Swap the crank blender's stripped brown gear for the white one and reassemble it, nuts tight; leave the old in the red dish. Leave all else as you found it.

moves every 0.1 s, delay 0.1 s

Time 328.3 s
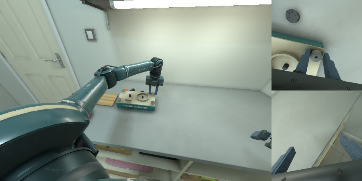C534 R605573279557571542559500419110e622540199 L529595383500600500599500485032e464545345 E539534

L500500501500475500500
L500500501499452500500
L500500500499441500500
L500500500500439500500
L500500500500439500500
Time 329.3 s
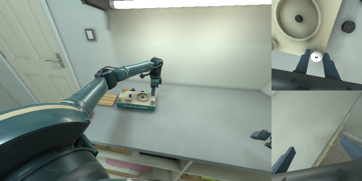C534 R605573279557571542559500419110e622540199 L529595383500600500514500599032e464547345 E539534

L500500501499438500500
L500500500500438500500
L500500500500438500500
L500500500499438500500
L500500500499439500500
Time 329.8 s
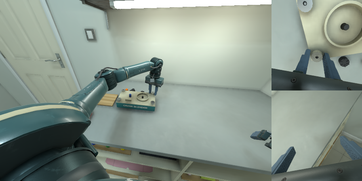C534 R605573279557571542559500419110e622540199 L528595383500600500411500546032e464548345 E539534

L500500500500439500500
L500500500500438500500
L500500500499438500500
L500500500499439500500
L500500500499439500500e500499500
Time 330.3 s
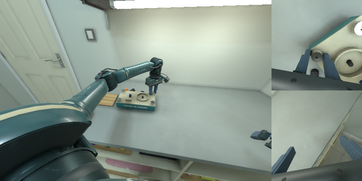C534 R605573279557571542559500419110e622540199 L529595383500600500414500449032e464549345 E539534

L500500499500438500500
L500500500500442500500
L500500500499463500500
L500500500499486500500
hold
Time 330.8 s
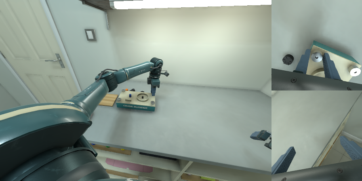C534 R605574279557571542559500419110e622540199 L528596383500600500505500400032e464550345 E539534

hold
L500500500500501500468
hold
hold
hold
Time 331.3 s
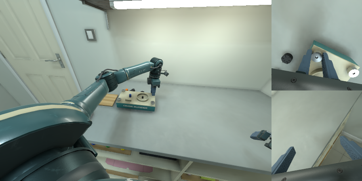C534 R605574279557571542559500419110e622540199 L529596383500600500507500400025e464550345 E539534

L500500500500504500500
L500500500501523500500
L500500500501544500500
L500500500501555500500
L500500500501557500500
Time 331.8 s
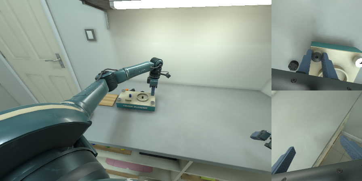C534 R605573279557571542559500419110e622540199 L528596382500600500465500406025e464549345 E539534

L500500500501557500500
L500500501501557500500
L500500501501558499500
L500500501501557499500
L500500501501557499500
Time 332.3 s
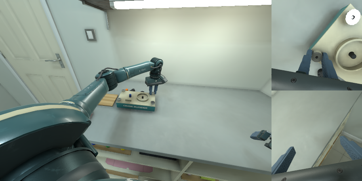C534 R605573279557571542559500419110e622540199 L528596383500600499401499483025e464548345 E539534

L500500501501558499500
L501500501501558499500
L501500501501558499500
L501500501501557499500
L501500501501557499500
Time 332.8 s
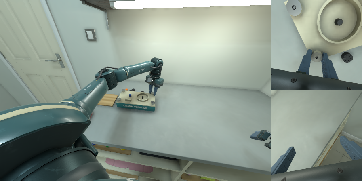C534 R605573279557571542559500419110e622540199 L528596383499600500436500577025e464547345 E539534

L501500500501557499500
L501500500501558499500
L501500500501557500500
L501501500501557500500
L501501500501557500500
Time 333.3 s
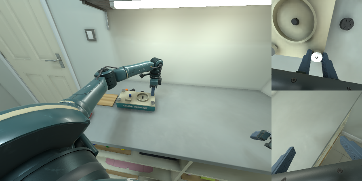C534 R605573279557571542559500419110e622540199 L528596383500600500534500594025e464546345 E539534

L501501500501558500500
L501501500501558499500
L501501500500557499500
L501500500500550499500
L501500500500541499500
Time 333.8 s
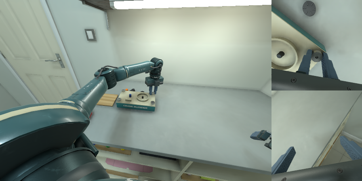C534 R605573279557571542559500419110e622540199 L528596383500600500598500519025e464546345 E539534

L501500500501531499500
L501500500501523499500
L500500500500513500500
L500500500500505500500
hold
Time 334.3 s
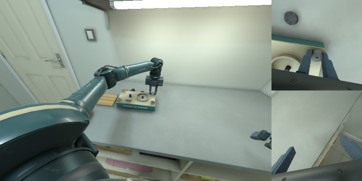C534 R605573279557571542559500419110e622540199 L528596383500600500597500477025e464546345 E539534

hold
L501500500500513500500
L501500500500523500500
L501500500500518500500
hold
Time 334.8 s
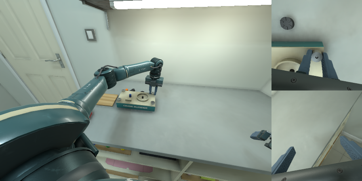C534 R605573279557571542559500419110e622540199 L528596383500600500591500459025e464545345 E539534

hold
hold
L500500500500501499512
hold
L499501500500501500500
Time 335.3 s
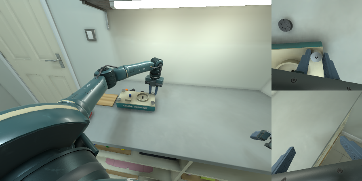C534 R605573279557571542559500419110e622540199 L529596383500600500590500456034e464545345 E539534

hold
L500493500500494500500
L499480501500484500500
L494474508500472500507
L483478519499462500500
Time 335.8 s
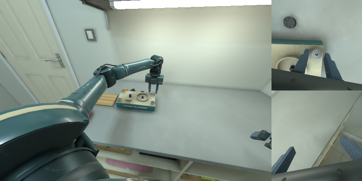C534 R605573279557571542559500419110e622540199 L528592383500600500594500465036e463544345 E539534

L474487530499457500500
L468496538500455500500
L470507536500455500500
L477519528500456500500
L485527518500460500500
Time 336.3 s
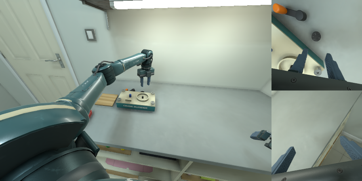C534 R605573279557571542559500419110e622540199 L515588399500600500588500547043e463541345 E539534

L493528508500469500500
L498522503500480500500
L500511501
L500502500501498500500
hold
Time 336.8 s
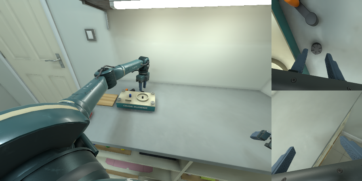C534 R605574279557571542559500419110e622540199 L512598403500600500563500578043e464546345 E539534

hold
hold
L500513500
L500524500
L500526500
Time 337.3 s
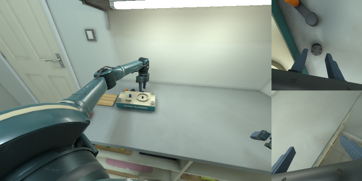C534 R605573279557571542559500419110e622540199 L512600403500600501562499578043e463546345 E539534

L501519500
L501511500
hold
hold
L500500500499500500460
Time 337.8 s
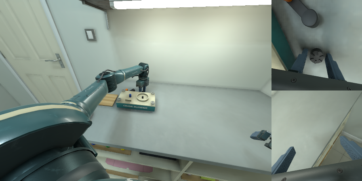C534 R605573279557571542559500419110e622540199 L512609403500600500562499578043e464550345 E539534

L500500500499500500460
L500499500500500500460
hold
hold
hold
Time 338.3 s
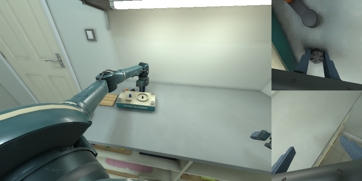C534 R605573279557571542559500419110e622540199 L512608403500600500562500578031e464550345 E539534

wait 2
L500485500
L500469499
L500456495500495500500
L498455489500487501500
L497466479499472500500
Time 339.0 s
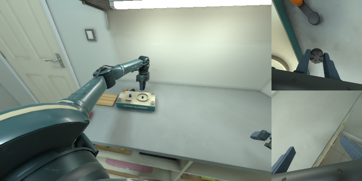C534 R605574279557571542559500419110e622540199 L512595401500600500558500581031e462545345 E539534

L496481470499460500500
L494493464499453500500
L494498461499450500500
L494500461499449500500
L495501460499447500500
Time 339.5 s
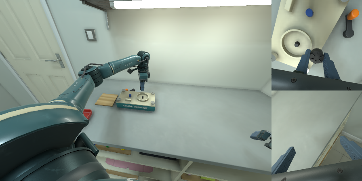C534 R605573279557571542559500419110e622540199 L509587386500600501494499600031e448544345 E539534

L495502462499451500500e478500496
L496504467499458500500
L497504478499471500500
L499503490499486500500
hold
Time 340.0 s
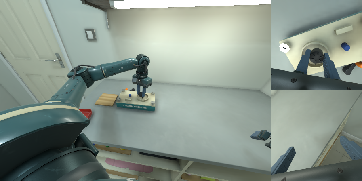C534 R605573279557571542559500419110e622540199 L507588369500600500424499565031e437544343 E539534

hold
hold
L505503508
L510506514
L508509511
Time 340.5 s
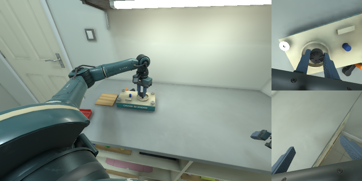C534 R605573279557571542559500419110e622539199 L508589370500600500423500564031e438545343 E539534

L504510505
L501509501
L500508500
hold
hold
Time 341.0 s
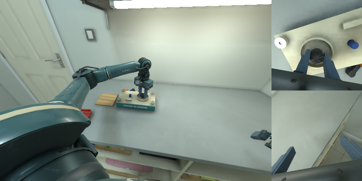C534 R605573279557571542559500419110e622539199 L510593372500600500423500564031e441546344 E539534

L500500500
hold
L500501500
L500504500
L500506500
hold
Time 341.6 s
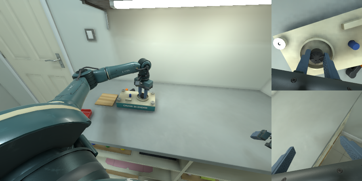C534 R605573279557571542559500419110e622540199 L510594372500600500423500564031e441547344 E539534

L500504500
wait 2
L500507500
L500510500
L500513500
L500515500
L500516500499500500500
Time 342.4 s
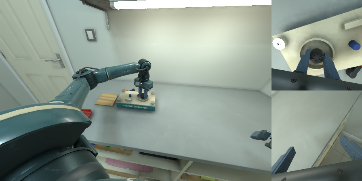C534 R605573279557571542559500419110e622540200 L510595373500600501423500564031e441547344 E539534

L499516500
hold
hold
L499511500
L499506500
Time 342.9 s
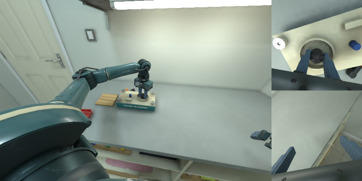C534 R605573279557571542559500419110e622540200 L510595373501600501423500564031e441547345 E539534

L499502500
L499498500
L500497500
L500497500
hold
hold
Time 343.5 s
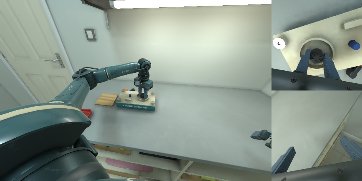C534 R605573279557571542559500419110e622539199 L510594372500600500423500564031e441547344 E539534

L500500500
hold
hold
hold
L500500500500500500511
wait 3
L500495500
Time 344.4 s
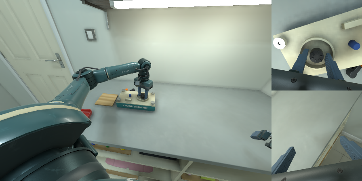C534 R605573279557571542559500419110e622539199 L510594373500600500423500564042e441547344 E539534

L499482500
L496473506501502499500
L490476520503507497500
L484485534505511496500
L480493544506514494500
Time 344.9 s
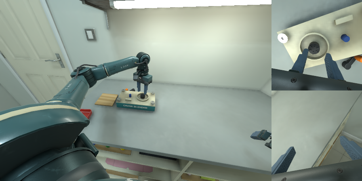C534 R605573279557571542559500419110e622540199 L509587375501600501425500566042e440544344 E539534

L477498549507516493500
L476500550507517492500
L478503548506517492500
L483512539506516492500
L489520528505515492500
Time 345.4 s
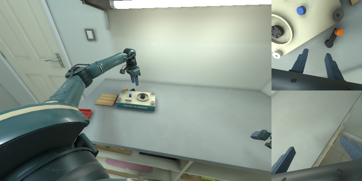C534 R605573279557571542559500419110e622539199 L496584401517598509448501585042e436544343 E539534

L494524515504512493500
L499521506503508495500
L501511501502504498500
L500503500
L500500500
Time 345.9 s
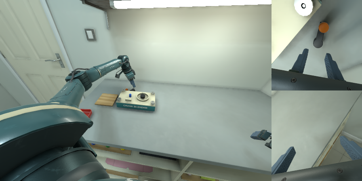C534 R605573279557571542559500419110e622539199 L494594409529595511465500594042e434548342 E539534

hold
L498503499
L493510497
L492518497499500500500
L499526500
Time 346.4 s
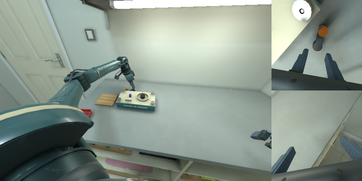C534 R605573279557571542559500419110e622539199 L492596408528595511465500594042e433549342 E539534

L505528502
L507522502
L504514502
L502507501
hold
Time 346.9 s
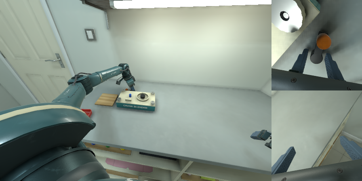C534 R605573279557571542559500419110e622539199 L493607409528595510465501594042e435553342 E539534

hold
L500499500500500500460
hold
hold
hold
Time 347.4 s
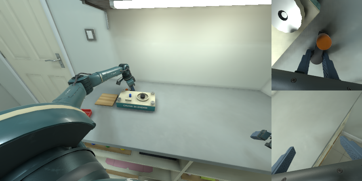C534 R605573279557571542559500419110e622540199 L494607409529595510465500594027e435553342 E539534

hold
hold
L500484500
L500468499500501500500
L499456495500502501500
L497455489499505503500
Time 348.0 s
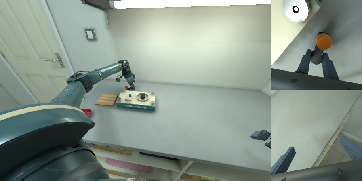C534 R605573279557571542559500419110e622539199 L494599409529595510466500594027e434551342 E539534

L492465474498512507500
L487480459497519511500
L484492447498525514500
L483499444498527516500
L485502451499524514500
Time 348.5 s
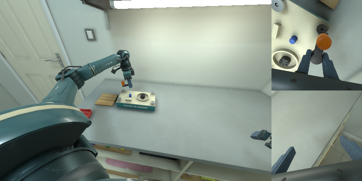C534 R605573279557571542559500419110e622540199 L488586390513599502496499600027e427545340 E539534

L489501463499518511500
L493501479500510506500
hold
hold
L501501500499500500500
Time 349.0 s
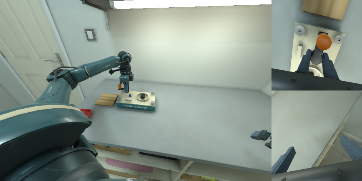C534 R605573279557571542559500419110e622540199 L483586377500600500517499598027e421544337 E539534

hold
hold
L508503498e503497502
L516506497500501500500
L514508498
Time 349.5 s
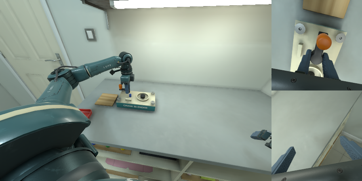C534 R605573279557571542559500419110e622539199 L485586377500600500517500598027e422544338 E539534

L505510499
L501510500
L500508500
L500505500
hold
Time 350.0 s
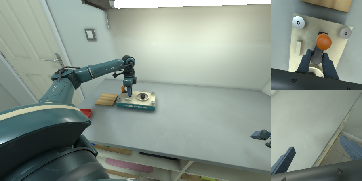C534 R605573279557571542559500419110e622539199 L488591376500600500518500598027e424545339 E539534

hold
hold
L500505500
L500510500
L500509500
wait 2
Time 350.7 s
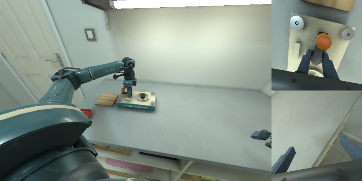C534 R605573279557571542559500419110e622539199 L488594376500600500518500598027e423546339 E539534

L500506500
L500510500
L500513500500500501500
L499516500
L500516500
L500516500
hold
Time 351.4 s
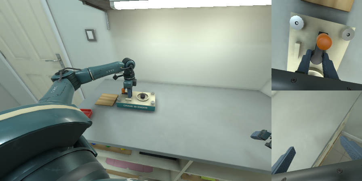C534 R605573279557571542559500419110e622540200 L488594377501600501518499598027e424546339 E539534

hold
L500511500
L500506500
L500501500
L500497500
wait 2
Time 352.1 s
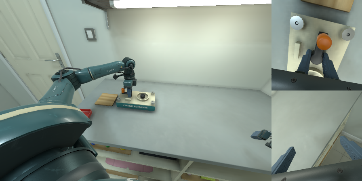C534 R605573279557571541559500419110e622539199 L488593376500600500518500598027e424546338 E539534

hold
hold
L500500500
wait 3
L500500500500500500513
hold
hold
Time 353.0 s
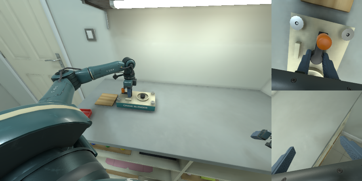C534 R605573279557571542559500419110e622539199 L488594376500600500518500598031e424546338 E539534

hold
L500494500
L500481499
L499466499
L497456499
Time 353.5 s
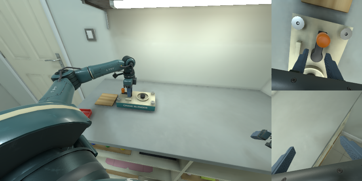C534 R605573279557571542559500419110e622539199 L488590376500600500518500598040e424545339 E539534

L489456497500500500540
L475468494500500500540
L461479491500500500540
L450488489500500500540
L446492488500500500540
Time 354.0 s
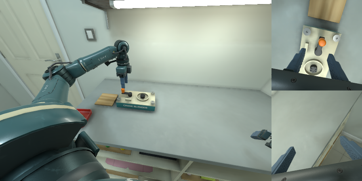C534 R605573279557571542559500419110e622539199 L478571374500600500518500598059e418540336 E539534

L444494487499500500540
L446493488499500500533
L446493488
L450494489
L459496491
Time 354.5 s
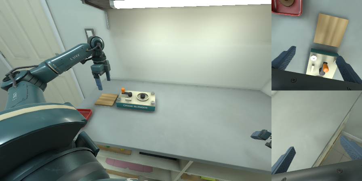C534 R605573279557571542559500419110e622539199 L450567367500600500518500598104e398540320 E539534

L473497493500500501500
L487499497
hold
hold
hold
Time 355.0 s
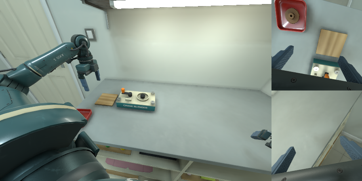C534 R605573279557571542559500419110e622539199 L437566365500600500518500598110e392540312 E539534

hold
hold
hold
hold
hold
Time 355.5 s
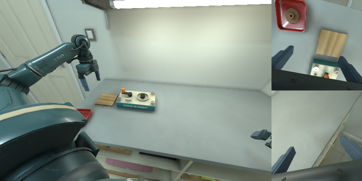C534 R605573279557571542559500419110e622539199 L437566365500600500518500598110e392540312 E539534

hold
hold
